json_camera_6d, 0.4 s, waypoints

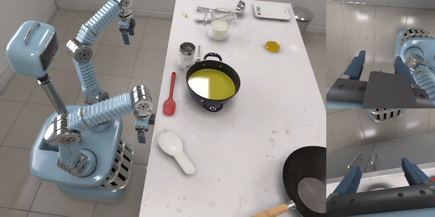R -81 93 1022, -2 58 82, 12 -81 57, 94. L -189 -396 1330, 4 57 82, -25 80 -55, 70. Camera 1817, 2 -58 -82
{"right": {"position": [-0.081, 0.093, 1.022], "rotation": [-0.992, -0.116, 0.053, 0.125, -0.809, 0.574], "gripper": 0.094}, "left": {"position": [-0.189, -0.396, 1.330], "rotation": [0.968, 0.181, -0.175, -0.248, 0.800, -0.546], "gripper": 0.070}}

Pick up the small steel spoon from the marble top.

{"right": {"position": [-0.081, 0.093, 1.022], "rotation": [-0.992, -0.115, 0.053, 0.125, -0.809, 0.574], "gripper": 0.094}, "left": {"position": [-0.132, -0.404, 1.324], "rotation": [0.773, 0.347, -0.530, -0.579, 0.727, -0.369], "gripper": 0.023}}
